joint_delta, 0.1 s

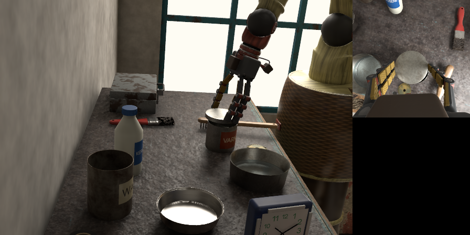R joints -39 3 38 104 -22 18 41, 478 318 125, 31 10 -94, 31 -95 0, 99. Torso joints 250. Camera 701 1503 561, -6 -93 -36, -100 4 7

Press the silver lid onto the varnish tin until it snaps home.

R507484508515485497510486
